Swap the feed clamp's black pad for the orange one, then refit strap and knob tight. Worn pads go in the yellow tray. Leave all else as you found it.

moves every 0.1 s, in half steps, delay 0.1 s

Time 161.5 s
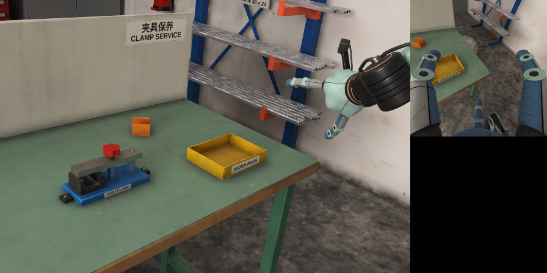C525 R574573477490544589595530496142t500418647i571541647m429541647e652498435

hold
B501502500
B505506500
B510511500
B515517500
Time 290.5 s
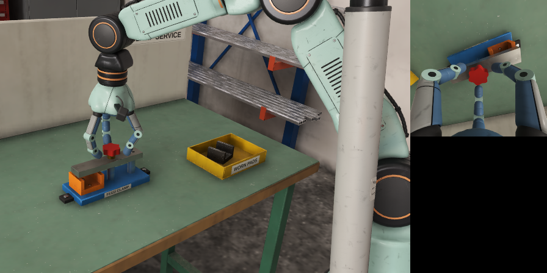C525 R460609467500600501400500502054t500465646i531518646m470518646e539518444

R500500500500390500500
R500500500500392500500
R500500500500392500500
R500500500500390500500
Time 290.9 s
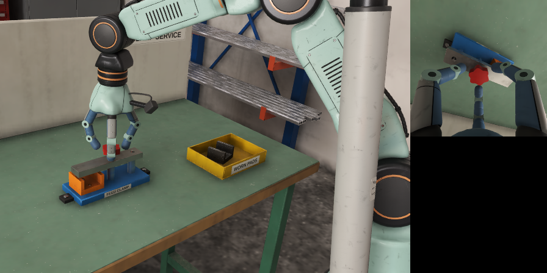C525 R460609467500600500440500420054t500465646i531518646m470518646e539517444

R500500500500392500500
R500500500500392500500
R500500500500392500500
R500500500500394500500t500506500i496498500m505497500
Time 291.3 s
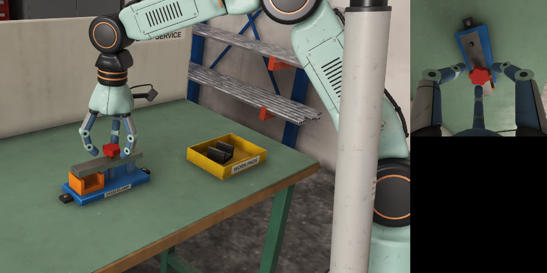C525 R460609467500600500508500400054t500465646i531518646m470518646e539518444

R500500500500398500500t500512500i490495500m510494500
R500500500500408500500t500512500m510494500
R500500500500444500500t500511500i490494500m510494500
R500500500500486500500t500505500i495497500m504497500
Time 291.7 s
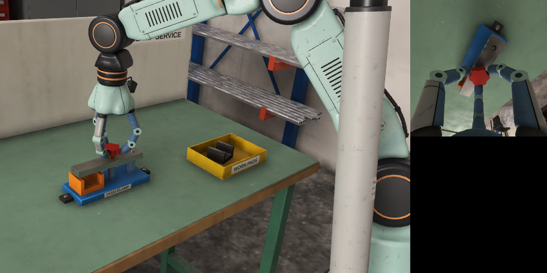C525 R460609467500600500571500430034t500476647i523513646m478513647e539518444

R500500500500538500500t500501500i501500500m501500500
R500500500500578500500t500510495i488493494m514492493
R500500500500596500500t500521489i474486485m526484484
R502500499500604500500t500528484i465481476m533479475
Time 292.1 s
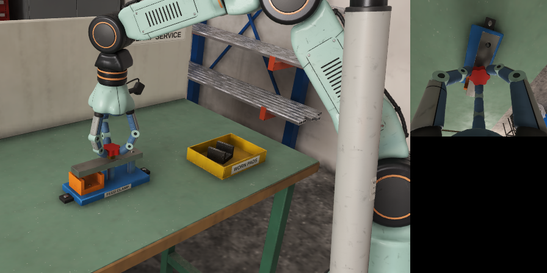C525 R460609467500600500541500409030t500479646i522512646m480512647e539518444

R502500499500610500500
R500498500500610500500i467483477m532480476
R499498498500610500500
R499498498500608500500
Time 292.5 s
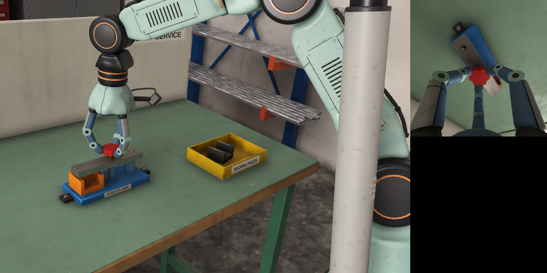C525 R460609467500600500461500408028t500479646i520511646m481511646e539517444

R499498498500608500500
R497498499500608500500
R497498499500608500500
R497498499500608500500
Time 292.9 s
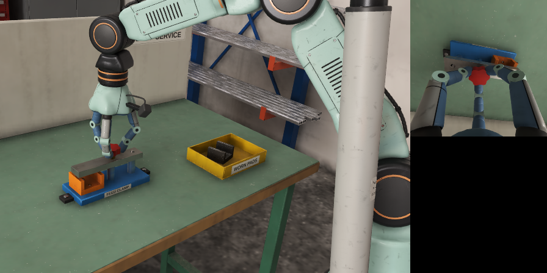C525 R461609467500600500403500477028t500479646i520511646m481511646e539518444

R497498499500608500500
R497498499500608500500
R496498501500608500500
R496498501500610500500
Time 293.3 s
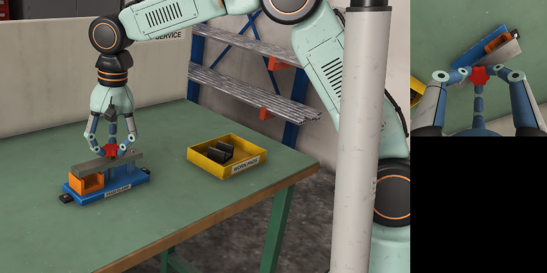C525 R461610467501600500417501556028t500479646i520511646m481511646e539518444

R497498502501612502500
R497498502501610502500
R497498502500608500500
R497498502500608500500
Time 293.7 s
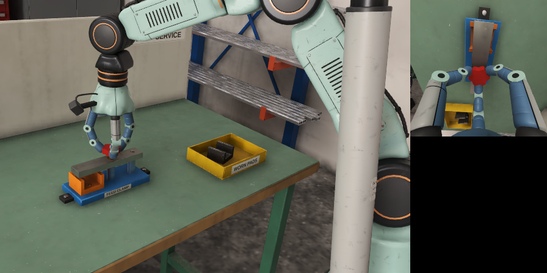C525 R460610466500600500476500597028t500479646i520511645m481511646e539518444

R497498502502608499500
R498498504502610499500
R499498503503610501500
R499498503503610501500t500521489i475487485m525485484
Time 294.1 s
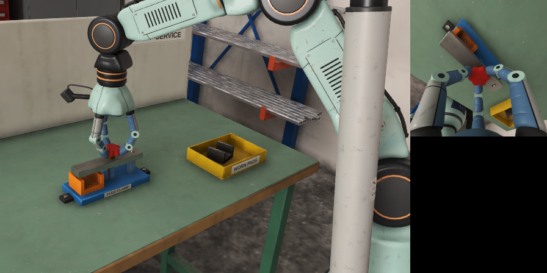C525 R460610466501600500555500583028t500479646i520511645m480511646e538518444

R499498503500604500500t500507497i491495496m509494496
R499498503500590500500t500499500i501500500m499500500
R499498503500554500500t500497500i502501500m498501500
R499500503500518500500t500495500i503503500m496502500
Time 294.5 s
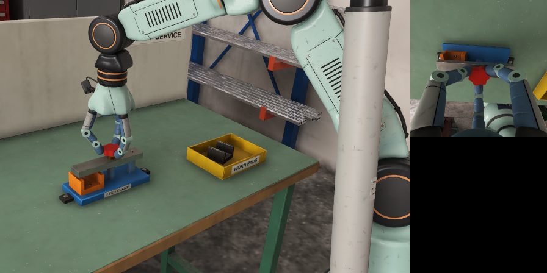C525 R460609467500600500596500527031t500477646i522511646m479513646e539518444

Rt500487500i510508500m490504500
R500500500t500487500i509506501m489505500
Rt500492500i506504501m493504500
Rt500498500m498502500
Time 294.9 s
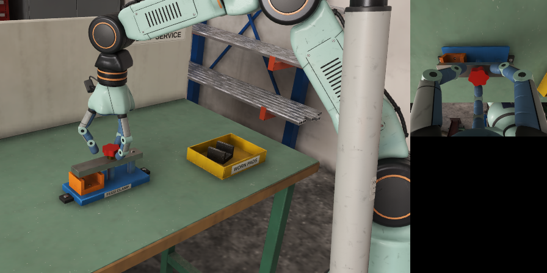C525 R460609467500600500597500524055t500464647i530517646m469517647e539518444

R500500500500494500500t500501500
R500500500500468500500
R500500500500436500500
R500500500500410500500
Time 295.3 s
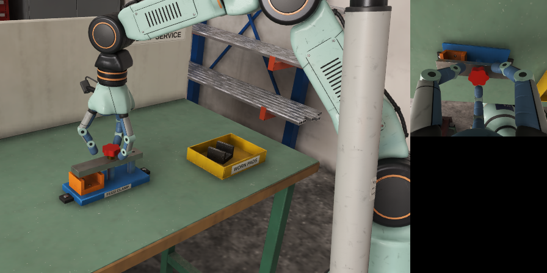C525 R460609467500600500592500540054t500465647i530518647m469518647e539518444

R500500500500396500500
R500500500500392500500
R500500500498392501500
R500500500498390501500
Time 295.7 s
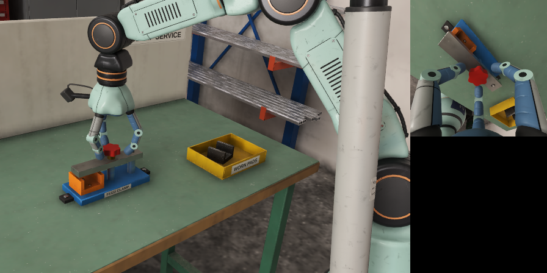C525 R460609467500600500527500596054t500465647i530518647m469518647e538518444

R500500500500390500500
R500500500500390500500
R500500500498394501500t500506500i495497500m505497500
R500500500498404501500t500512500i490494500m510494500
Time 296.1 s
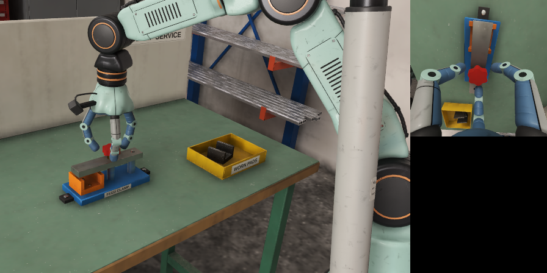C525 R460609467500600500447500585052t500466647i529517647m470518647e539518444

R500500500500422500500t500512500i489494500m510494500
R500500500500454500500t500512500i489494500m510494500
Rt500503499i495497498m504497498
Rt500511494i486492492m514492492
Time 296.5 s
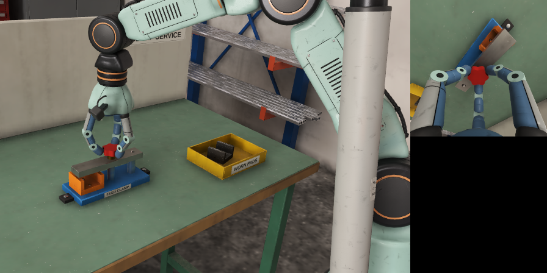C525 R460609467500600500419500559031t500476648i520512647m479512647e539518444

R500500500500504500500t500521488i475485482m525485483
R500500500500518500500t500527485i470482477m530482478
R500498500500536500500t500526486m529483479
R500496500502554499500i471483479
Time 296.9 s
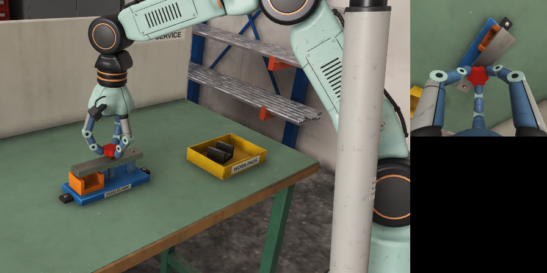C525 R460610467500600500425500567028t500477646i518511645m481511645e539518444

R500496500502566499500
R500496500501570502500m528482480
R500496500501570502500
R500496500500570500500
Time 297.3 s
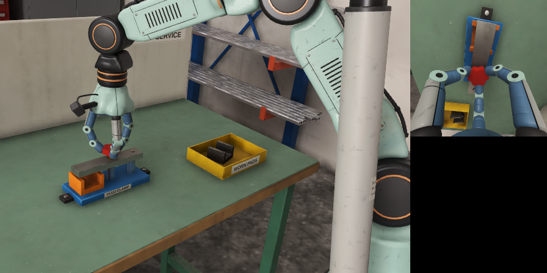C525 R460610467500600500466500594028t500477645i519510645m482512645e539518444

R500496500500570500500
R500496500500570500500
R500496500500572500500
R497496499502572499500i469485478m526480480
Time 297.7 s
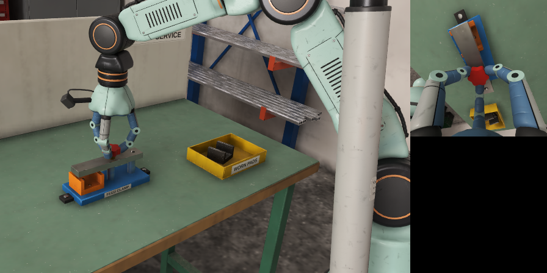C525 R461610467500600500519500598028t500477645i520509645m483513645e539518444

R497496499502570499500
R496496501500560500500i466487478m523477481
R497496502500546500500
R495496503501528502500i464490477m520474481
